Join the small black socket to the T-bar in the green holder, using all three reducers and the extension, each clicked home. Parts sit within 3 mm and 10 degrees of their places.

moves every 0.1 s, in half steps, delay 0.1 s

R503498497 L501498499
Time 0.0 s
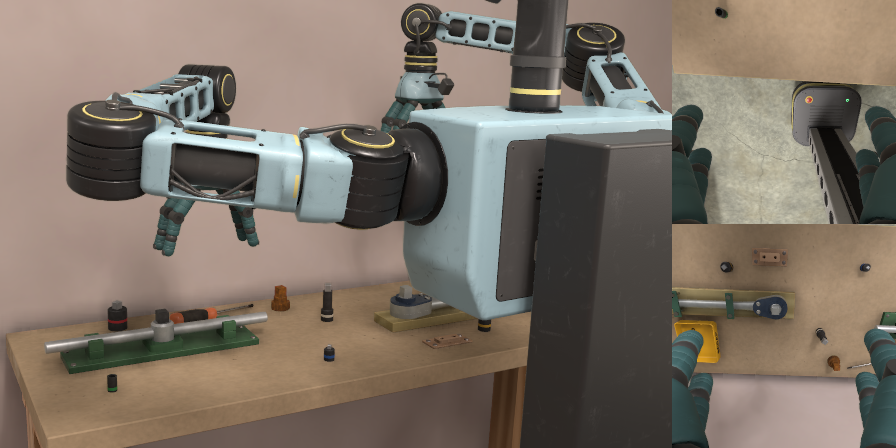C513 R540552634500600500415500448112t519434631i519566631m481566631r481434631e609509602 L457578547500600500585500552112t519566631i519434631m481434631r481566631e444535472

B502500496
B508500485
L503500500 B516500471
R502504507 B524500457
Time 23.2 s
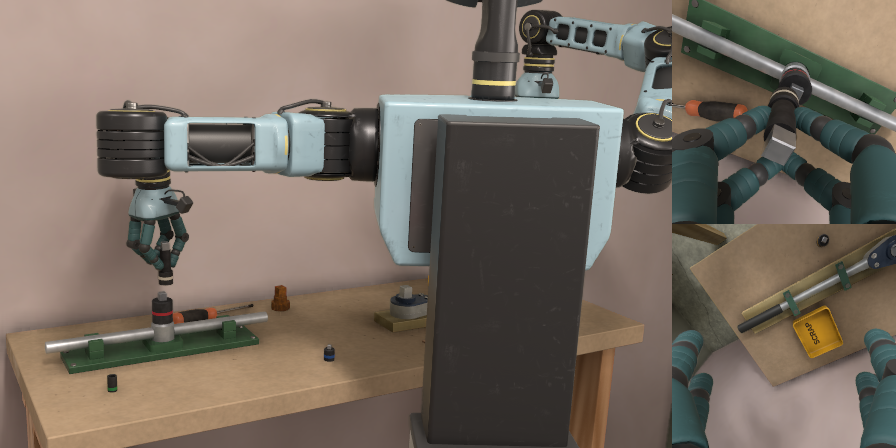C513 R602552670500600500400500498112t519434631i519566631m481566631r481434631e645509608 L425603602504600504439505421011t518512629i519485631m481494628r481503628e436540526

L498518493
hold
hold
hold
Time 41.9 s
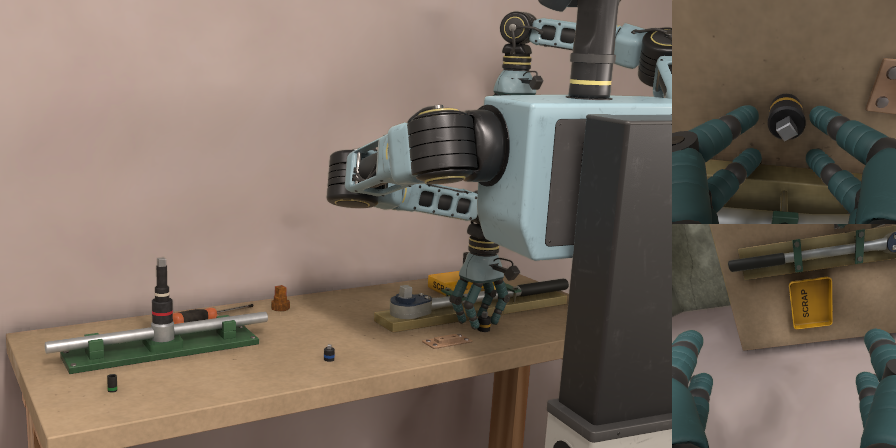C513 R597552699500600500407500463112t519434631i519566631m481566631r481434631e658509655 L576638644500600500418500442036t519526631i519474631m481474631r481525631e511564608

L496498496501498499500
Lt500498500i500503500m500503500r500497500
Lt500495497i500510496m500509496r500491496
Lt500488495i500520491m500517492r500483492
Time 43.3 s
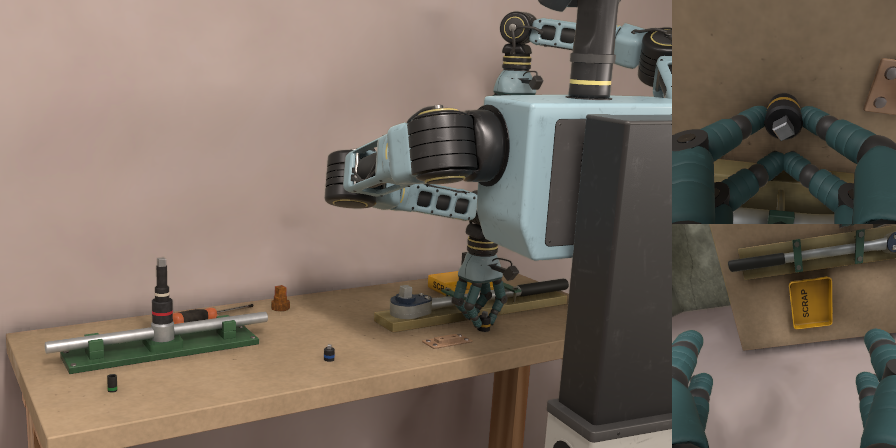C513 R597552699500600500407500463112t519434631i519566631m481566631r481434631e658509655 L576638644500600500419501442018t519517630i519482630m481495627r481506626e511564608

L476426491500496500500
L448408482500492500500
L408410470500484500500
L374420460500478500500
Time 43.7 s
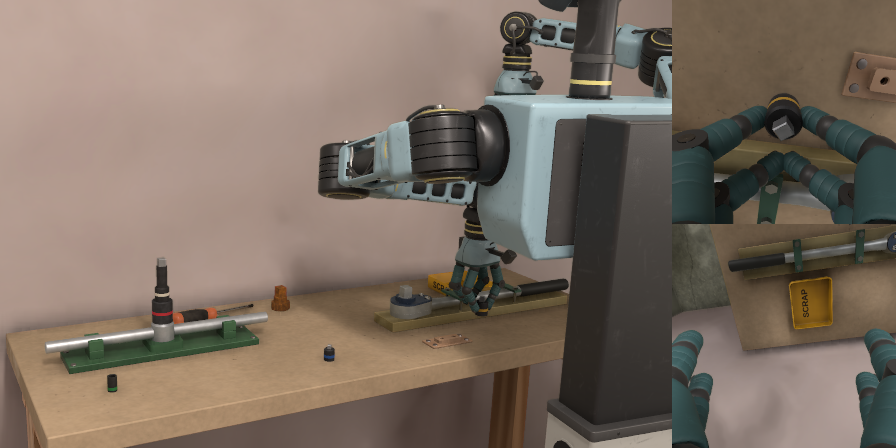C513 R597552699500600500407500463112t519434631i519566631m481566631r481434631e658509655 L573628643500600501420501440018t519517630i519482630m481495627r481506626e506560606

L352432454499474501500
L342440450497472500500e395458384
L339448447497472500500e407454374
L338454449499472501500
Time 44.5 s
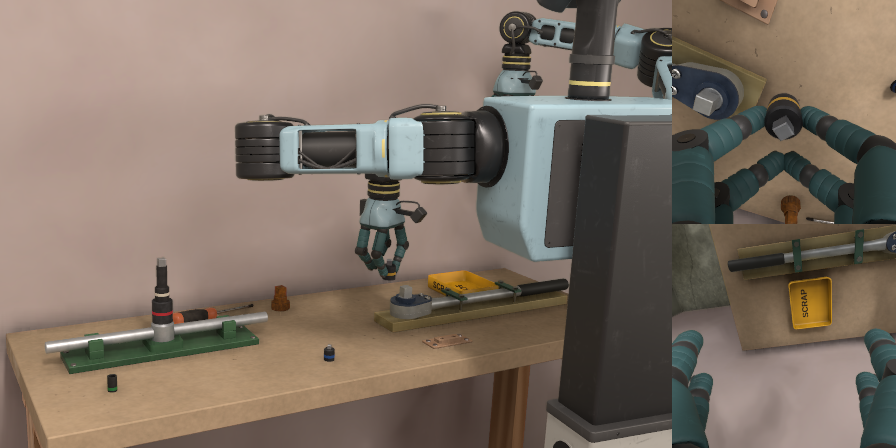C513 R596552699500600500407500463112t519434631i519566631m481566631r481434631e658509655 L522609627501600501441502419018t519517630i519482630m481495627r481506626e475547566

L332472446499470501500
L334468447499470501500
L335464446499472501500
L336460447499472501500
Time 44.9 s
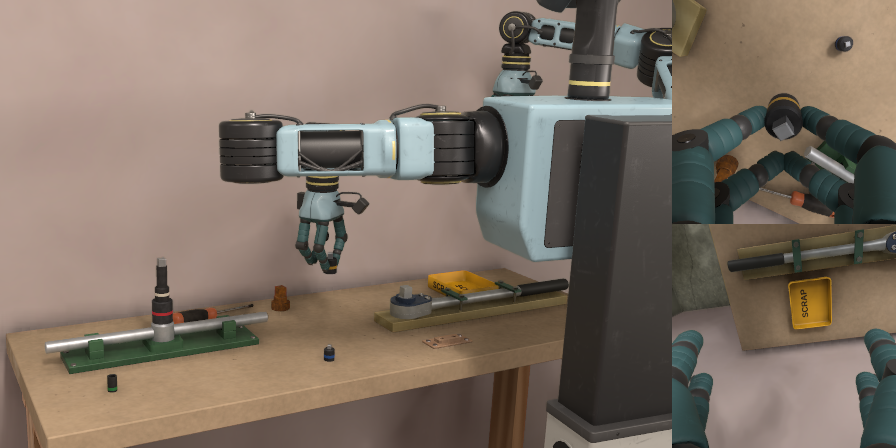C513 R596552699500600500407500463112t519434631i519566631m481566631r481434631e658509655 L494604619501600501456502410018t519517630i519482630m481495627r481506626e474544544

L336458447499470501500
L336456447499470501500
L336456447499470501500
L338456446499472501500
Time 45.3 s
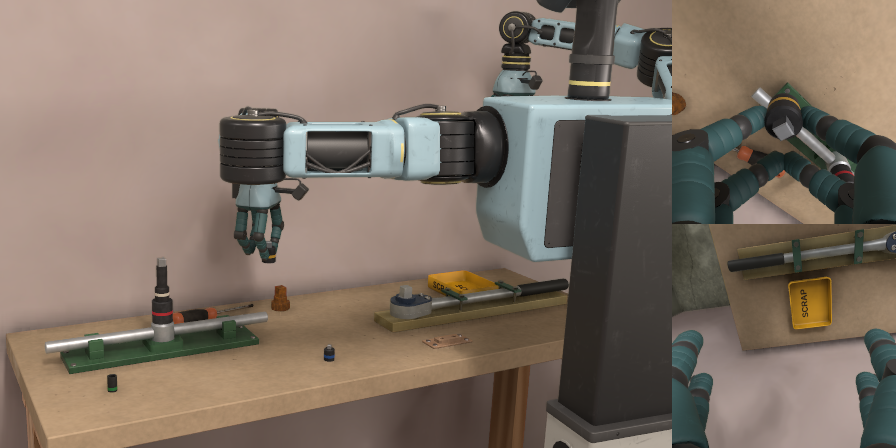C513 R596552699500600500407500463112t519434631i519566631m481566631r481434631e658509655 L466598610501600501472501404018t519517630i519482630m481495627r481506626e475542534

L339456447500472503500
L344460448499472504500
L361476453497474503500
L388496462499478501500e492498541
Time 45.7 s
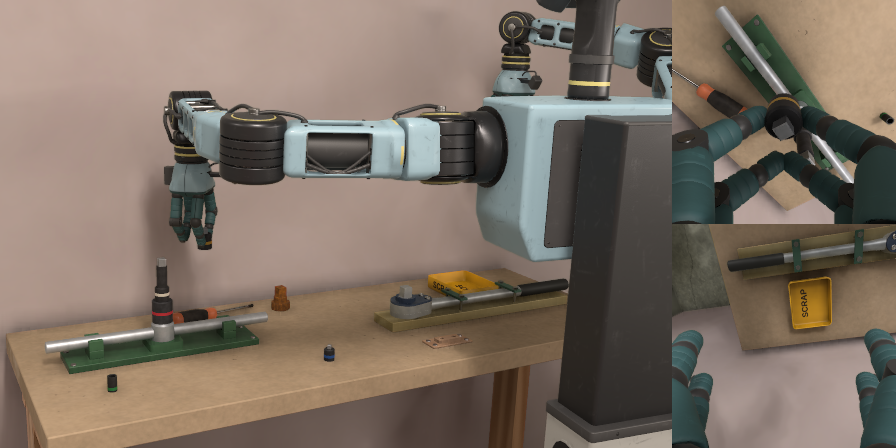C513 R596552699500600500407500463112t519434631i519566631m481566631r481434631e658509655 L439590602502600501488501401018t519517630i519482630m481495627r481506626e475541534

L428518475e496500528
L465530484e496500513
L490526493499498504500
hold
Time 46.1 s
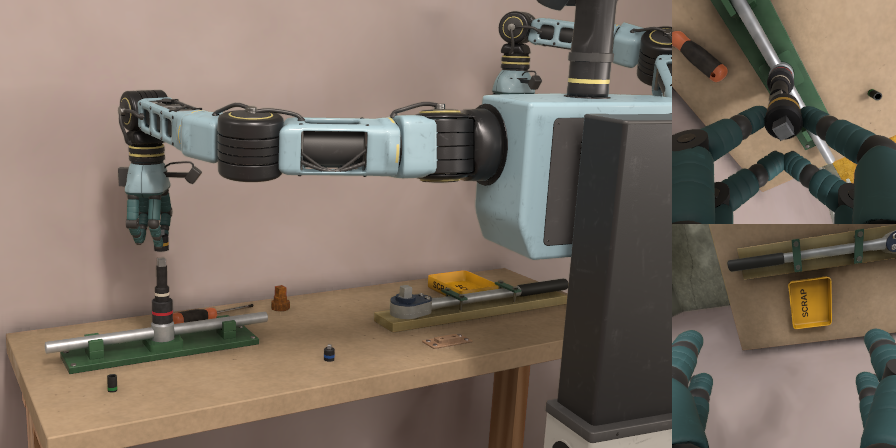C513 R596552699500600500407500463112t519434631i519566631m481566631r481434631e659509655 L424592597502600501497501400018t519517630i519482630m481495627r481506626e474541539

hold
L503500497
hold
hold
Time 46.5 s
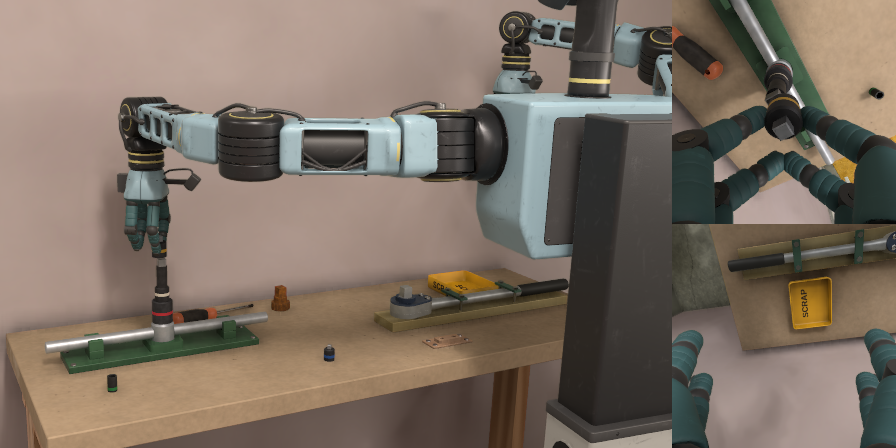C513 R596552699500600500407500463112t519434631i519566631m481566631r481434631e659508655 L423594597500600500497500400018t519517630i519482630m481495627r481506626e474541539

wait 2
L506496500
hold
L506496500
hold
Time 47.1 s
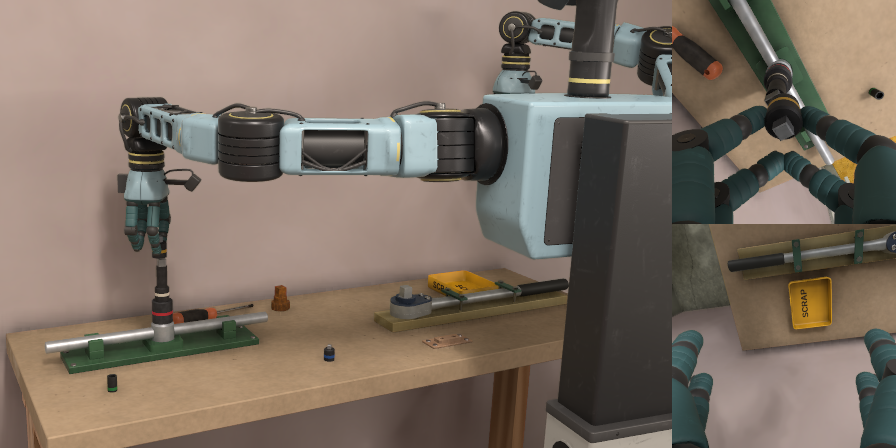C513 R596552699500600500407500463112t519434631i519566631m481566631r481434631e658508655 L423594597500600500497500400018t519517630i519482630m481495627r481506626e474541539

hold
L505500507501502499500
L506504514
L506506514
L505506507501502501500
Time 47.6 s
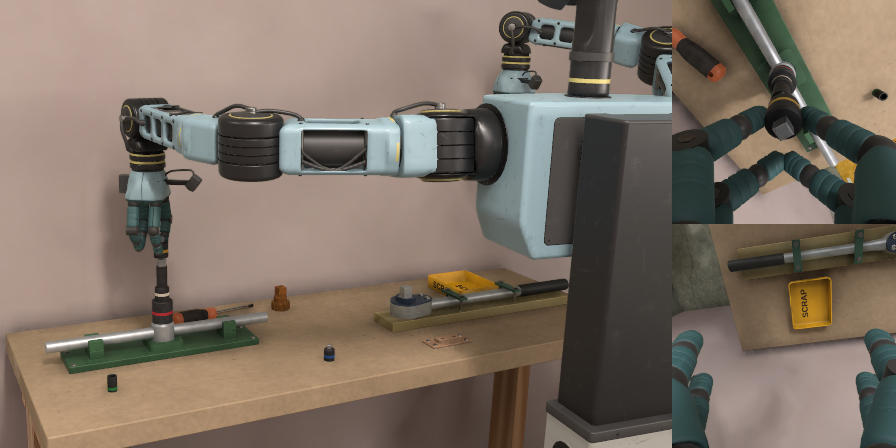C513 R596552699500600500407500463112t519434631i519566631m481566631r481434631e658508655 L424595598501600501496501400018t519517630i519482630m481495627r481506626e474542540

L504508501
L504506498
L504504498
hold
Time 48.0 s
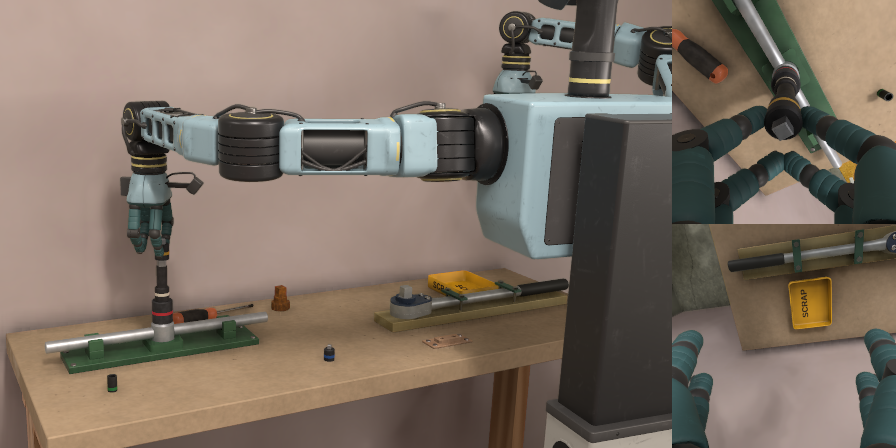C513 R596552698500600500407500463112t519434631i519566631m481566631r481434631e658508655 L424596599500600501496501400018t519517630i519482630m481495627r481506626e474542540

hold
L503500500
hold
hold
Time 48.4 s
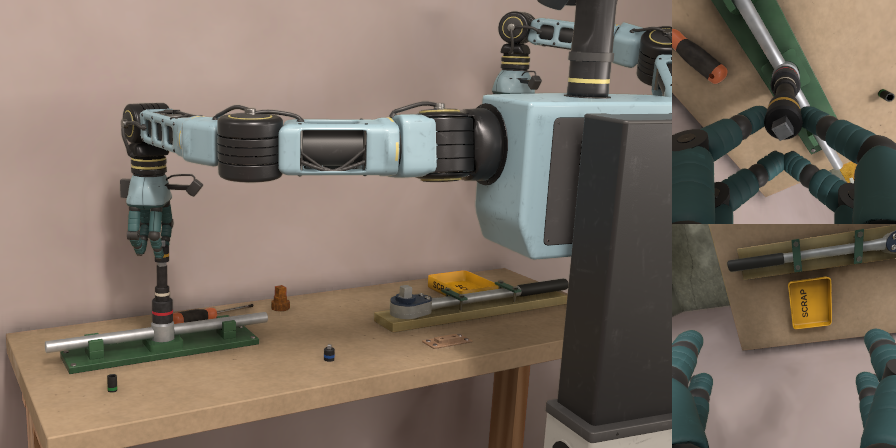C513 R596552699500600500407500463112t519434631i519566631m481566631r481434631e658509655 L424597599500600501496501400018t519517630i519482630m481495627r481506626e474542540

L504502498t500492498i500514495m500507497r500493497
L503508500t501500500i500501500m500499500r500499500
Lt500502500i500498500m500498500r500502500
Lt500504500i500496500m500496500r500504500
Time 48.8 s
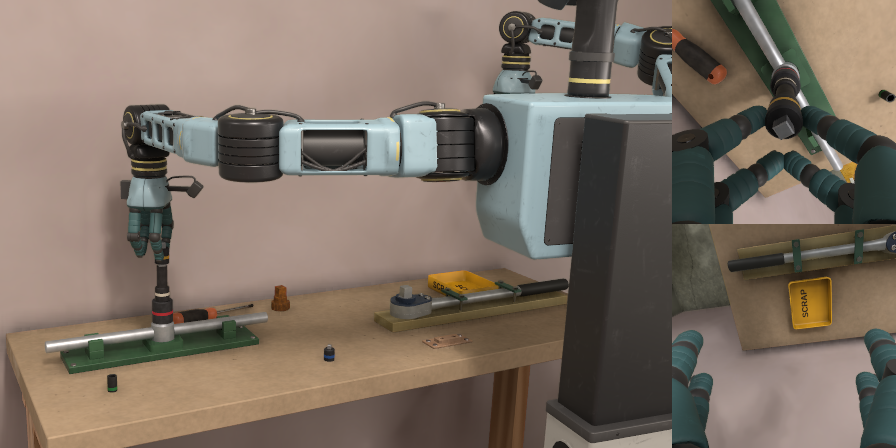C513 R596552699500600500407500463112t519434631i519566631m481566631r481434631e658508655 L424598599500600501496501400021t519519631i519481631m481493627r481506627e474542540

Lt500509500i500490500m500486502r500514502
L504498498t500511500i500492500m500484503r500516503
Lt500507500m500485503r500515503
L506502497t500501500m500490502r500511502
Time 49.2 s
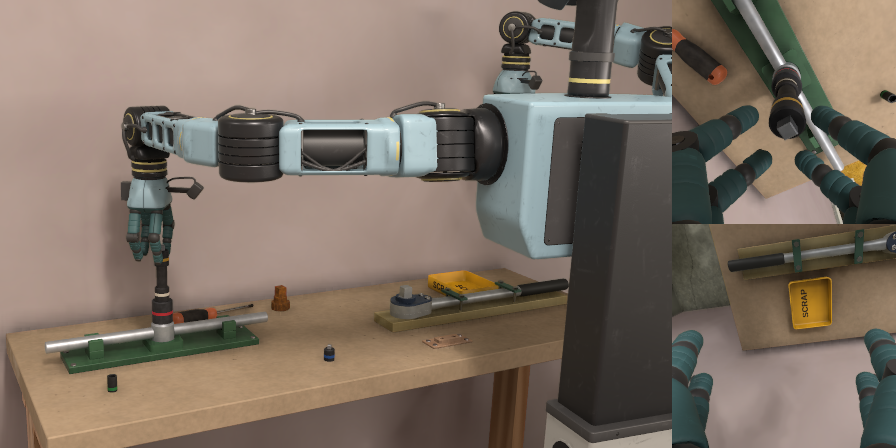C513 R596552699500600500407500463112t519434631i519566631m481566631r481434631e658508655 L424598599500600501496501400039t519528631i519473631m481481629r481519629e474542540

L511516497m500494501
L518534498497500500500m500496501r500504501
L518554498
L514568499
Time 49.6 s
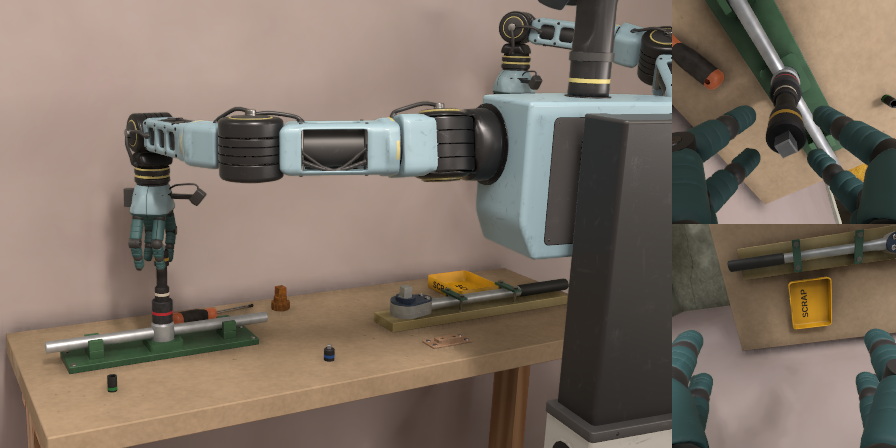C513 R596552699500600500407500463112t519434631i519566631m481566631r481434631e658508655 L426602599500600500496500400040t519528631i519472631m481473631r481527631e474542539

L508568500
L504558498
L500544497
L498534496
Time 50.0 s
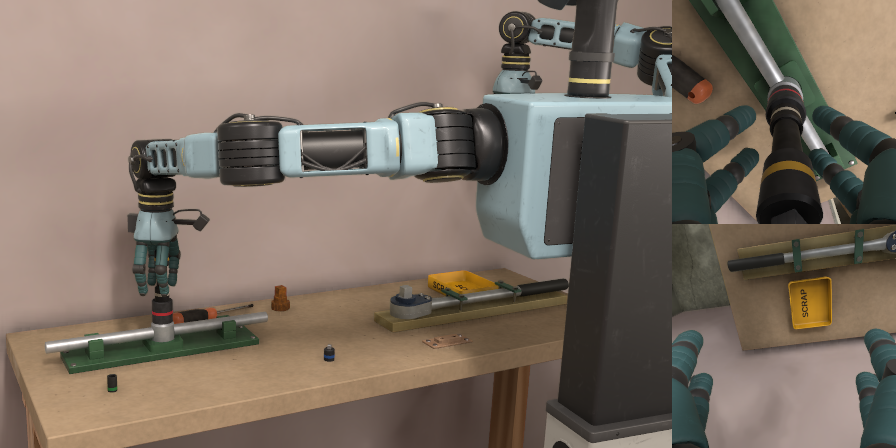C513 R596552699500600500407500463112t519434631i519566631m481566631r481434631e658508655 L426613599501600500496500400039t519528631i519472631m481472631r481528631e474544540

L498528496
L498528496
R499500499 L498528496
hold
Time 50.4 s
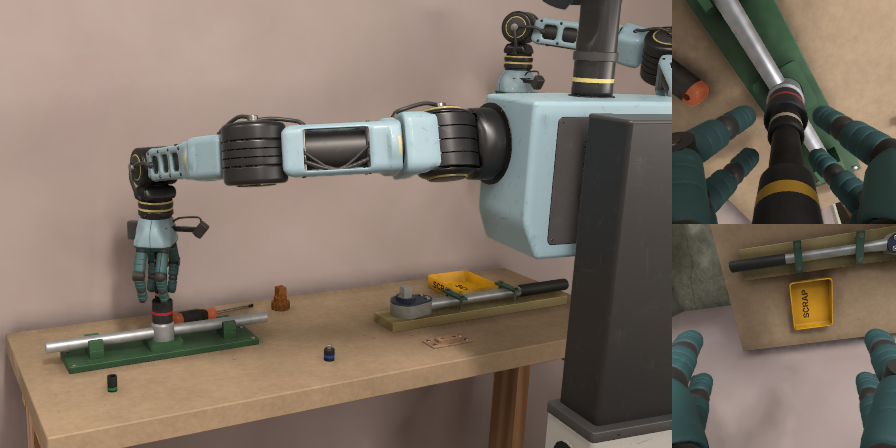C513 R597552698500600500407500463112t519434631i519566631m481566631r481434631e658508655 L426615599500600500496500400039t519528631i519472631m481472631r481528631e474545542

hold
hold
hold
L498506496i500501500m500501500r500499500
L498482496t500496500i500507499m500507499r500493499
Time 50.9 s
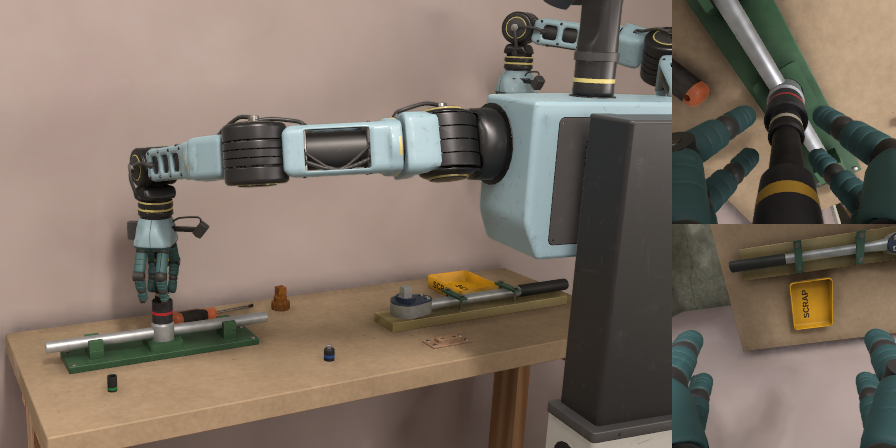C513 R597552699500600500407500463112t519434631i519566631m481566631r481434631e658509655 L427615599501600500496500400039t519528631i519472631m481472631r481528631e474545542

L499440499t499500500i500501500m500501500r500499500
L504394498t500495499i500508498m500509498r500491498
L520356496t500501500i500498500m500498500r500502500
L541350497
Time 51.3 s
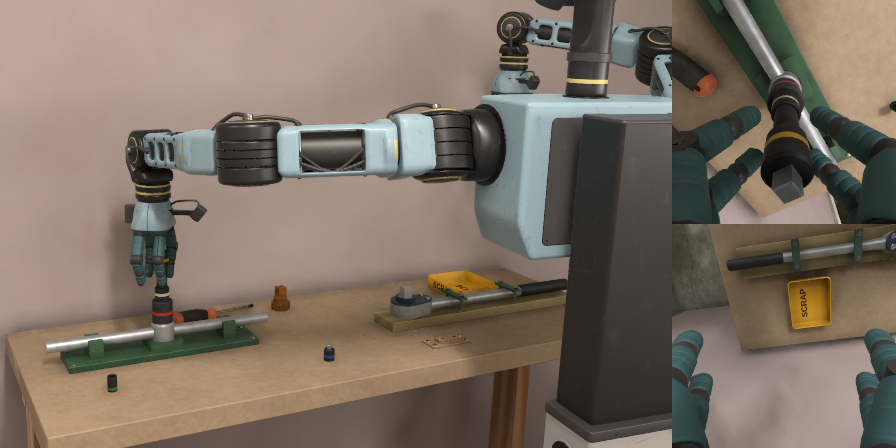C513 R595552699500600500407500463112t519434631i519566631m481566631r481434631e658509655 L426605599501600500496500400032t519525630i519477630m481478630r481522630e474544540

L583398498t500502501i500496501
L623462496
L651516495
L662544492
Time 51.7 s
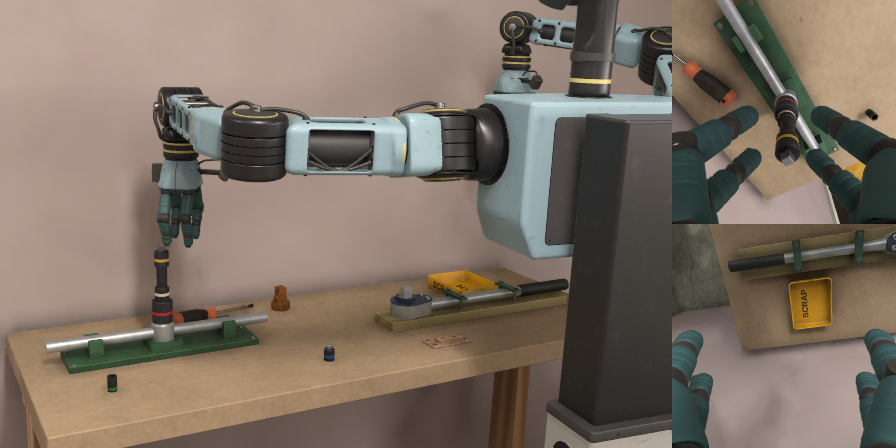C513 R596552699500600500407500463112t519434631i519566631m481566631r481434631e658508655 L440590599499600500496500400036t519527631i519474631m481474631r481526631e476540533

L665560495
L664570496
L661578496
L657582492
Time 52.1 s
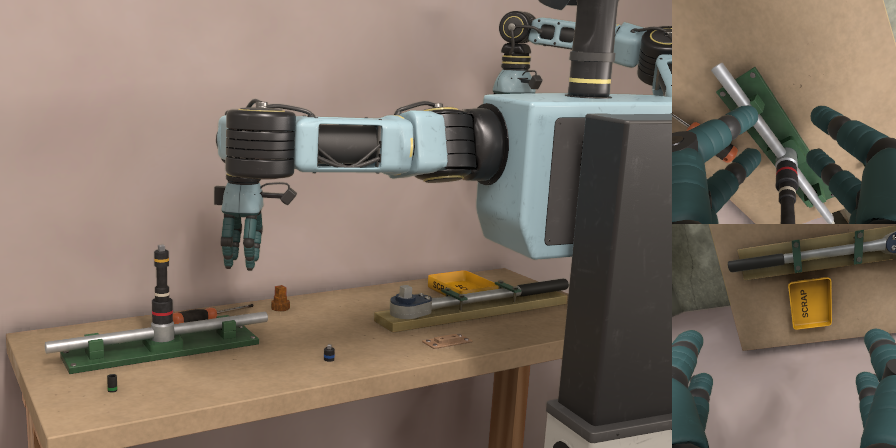C513 R596552698500600500407500463112t519434631i519566631m481566631r481434631e658508655 L467600599499600500496500400037t519527631i519474631m481474631r481526631e479538524

L652586485
L642586481
L611590483
L576592488
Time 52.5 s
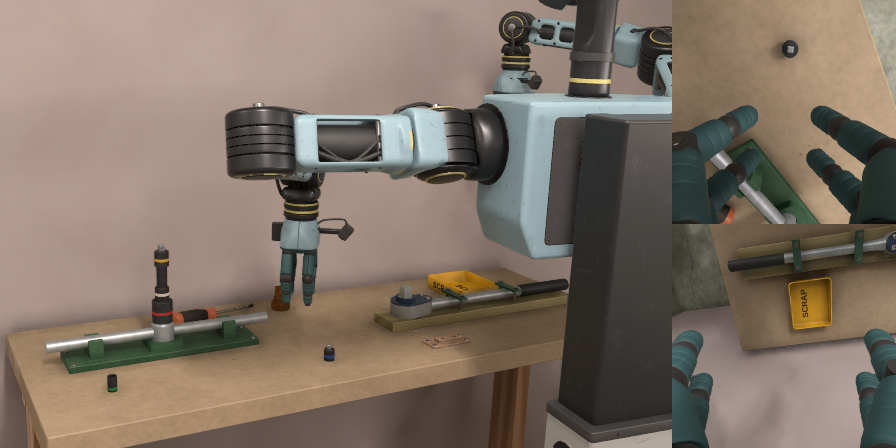C513 R596552699500600500407500463112t519434631i519566631m481566631r481434631e658508655 L491615597499600500496500400037t519527631i519474631m481474631r481526631e479539524

L542582493
L520564496
L508538497
L503518497
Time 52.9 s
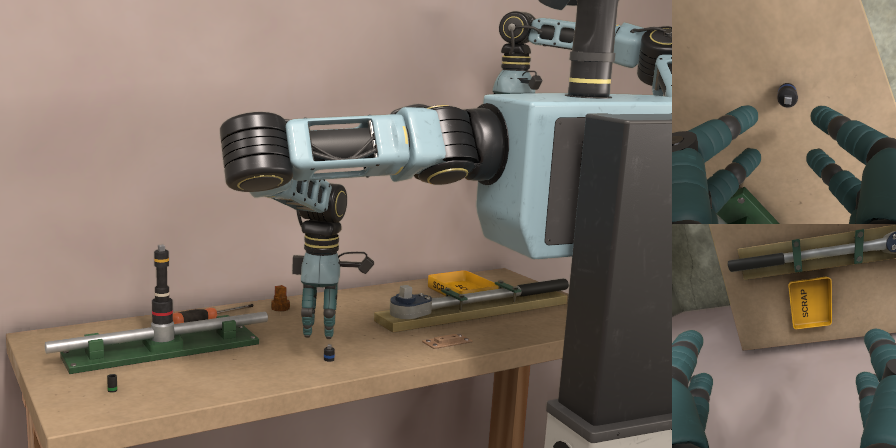C513 R596552699500600500407500463112t519434631i519566631m481566631r481434631e658508655 L498629596500600500496500400037t519527631i519474631m481474631r481526631e477542529

hold
hold
hold
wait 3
L500500500
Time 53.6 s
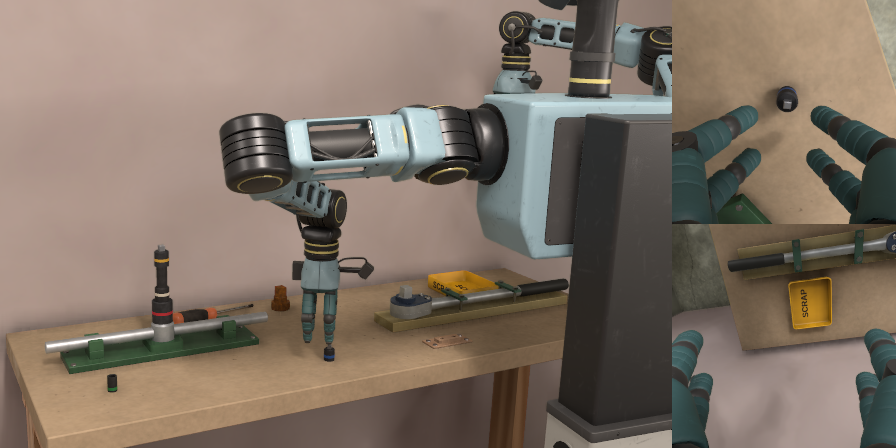C513 R596552699500600500407500463112t519434631i519566631m481566631r481434631e658508655 L498630596500600500496500400037t519527631i519474631m481474631r481526631e477543529

hold
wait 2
L503510497t500499500i500501500
L504522493501498501500t500495499i500507499m500506499r500494499
L504532493t500499500i500501500m500500501r500500501
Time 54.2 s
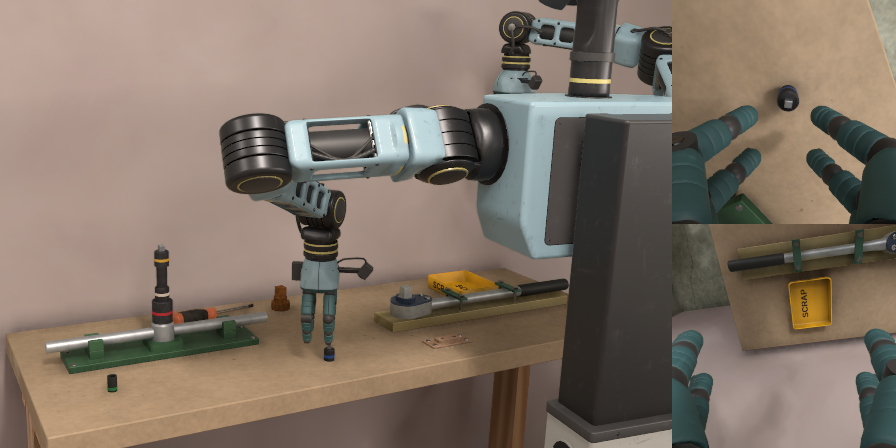C513 R596552699500600500407500463112t519434631i519566631m481566631r481434631e658508655 L498631596500600500496500400036t519526631i519474631m481474631r481526631e477543530

L504536496t500495499i500508499m500508499r500492499
L503536497500500500500t500501501i500498501m500498501r500502501
L501530499t500501500m500498500
L501518499
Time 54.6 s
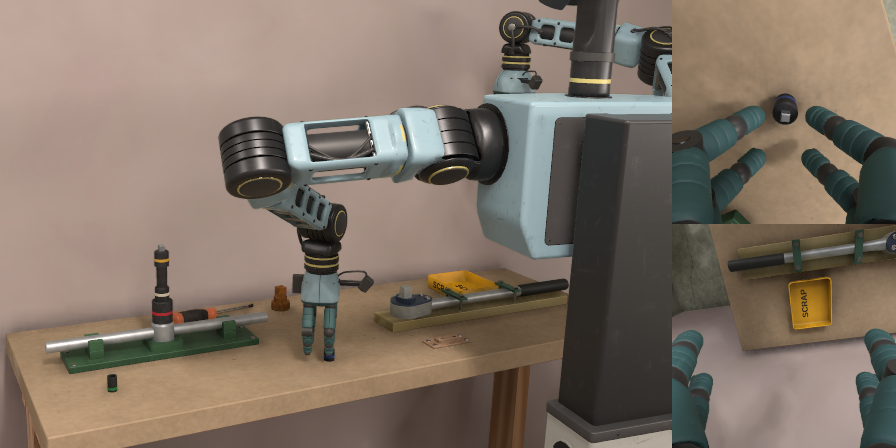C513 R596552699500600500407500463112t519434631i519566631m481566631r481434631e658508655 L498637595500600500496500400027t519523631i519479631m481478631r481521631e476545531

Li500498500r500502500
hold
hold
L503500497t500495500i500507500m500506500r500494500
Lt500489500i500512500m500512500r500488500
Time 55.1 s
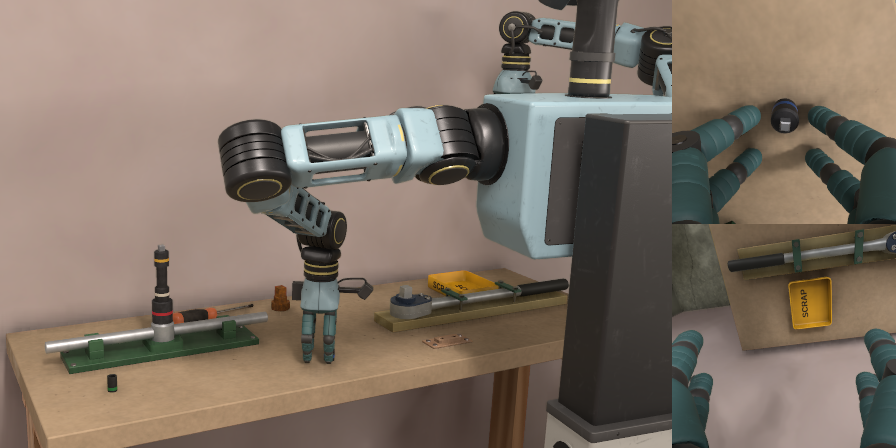C513 R596552699500600500407500463112t519434631i519566631m481566631r481434631e658508655 L498639595500600500496500400033t519525631i519475631m481475631r481525631e476546532

Lt500489500i500512500m500512500r500488500
Lt500499500i500503499m500502499r500497499
Lt500494497i500511495m500510496r500490496
Lt500488495i500520491m500517492r500483492
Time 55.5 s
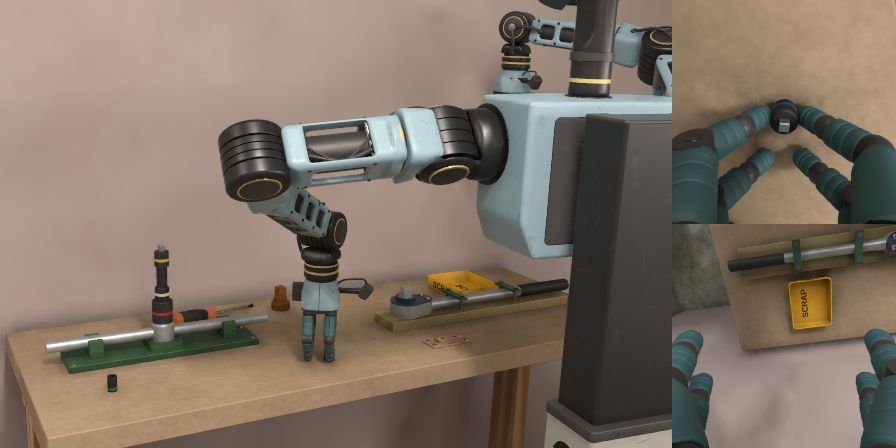C513 R596552699500600500407500463112t519434631i519566631m481566631r481434631e658508655 L498639595500600500496500400016t519516631i519484632m481485631r481515631e476546532

Lt500483493i500525488m500523489r500477489
Li500523489m500516492r500484492
Lt500484493i500524488m500514493r500486493
hold
hold
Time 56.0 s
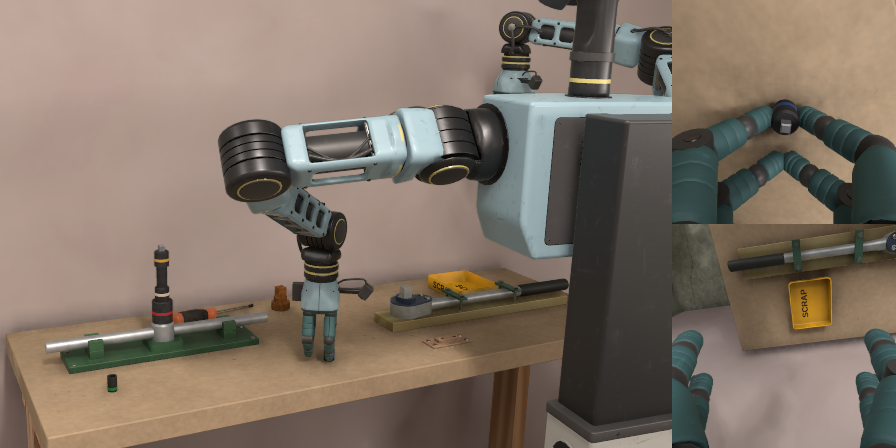C513 R596552699500600500407500463112t519434631i519566631m481566631r481434631e658508655 L498639595500600500496500400013t519515630i519486630m481494627r481505627e476546532

L501478499
L499454499
L486420501501498501500
L468396503500494500500
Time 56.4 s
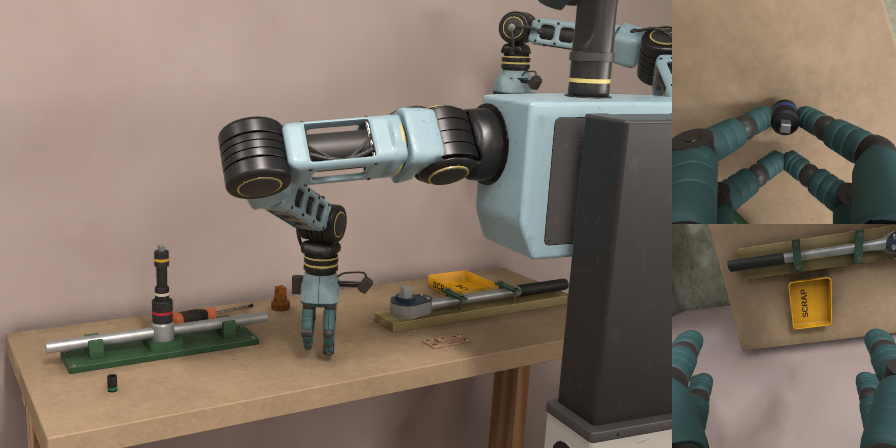C513 R596552699500600500407500463112t519434631i519566631m481566631r481434631e658508655 L498635595500600500496500400013t519515630i519486630m481494627r481505627e476545531

L432384508499486501500
L401384513499478501500
L380384512497474500500
L371386507500470500500
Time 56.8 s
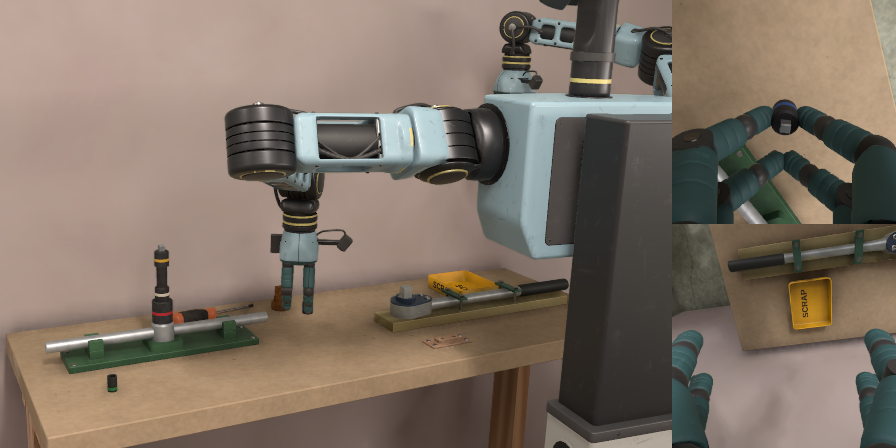C513 R596552699500600500407500463112t519434631i519566631m481566631r481434631e658508655 L486616597499600500505500400013t519515630i519486630m481494627r481505627e479539524

L368386501500468500500
L365390496499464501500
L361398494499462501500
L355408495499460501500
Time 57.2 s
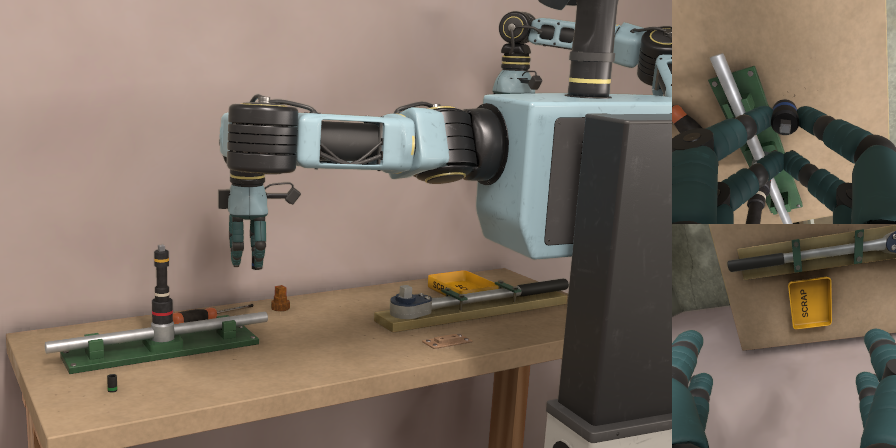C513 R596552699500600500407500463112t519434631i519566631m481566631r481434631e658508655 L463597597500600499524500403013t519515630i519486630m481494627r481505627e480537522

L348422496499460501500
L347438498499460501500
L363466499497464500500
L388494498497468503500
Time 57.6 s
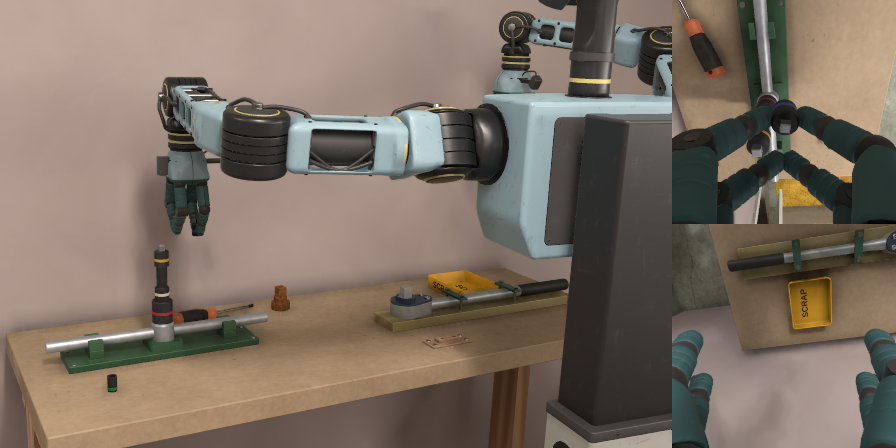C513 R596552699500600500407500463112t519434631i519566631m481566631r481434631e658508655 L437584597501600499546499411013t519515630i519486630m481494627r481505627e477539530

L429520497497478503500
L467532497
L490526496
L500514497
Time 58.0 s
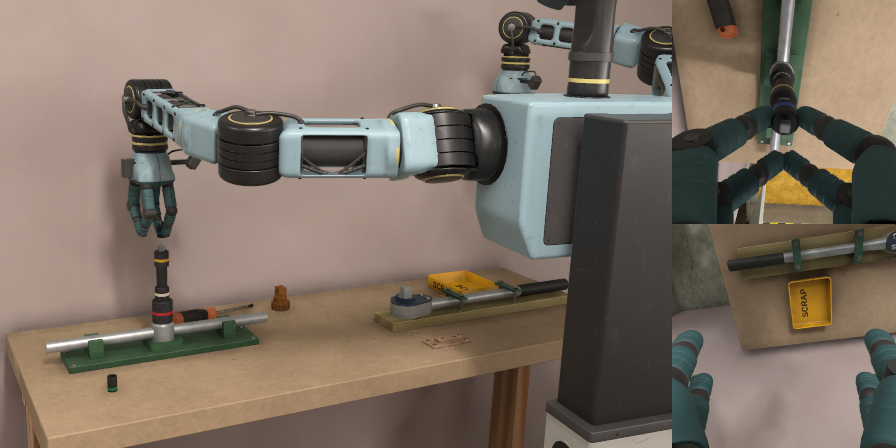C513 R596552699500600500407500463112t519434631i519566631m481566631r481434631e659508655 L425588596501600498556498417013t519515630i519486630m481494627r481505627e474542539

hold
hold
hold
hold
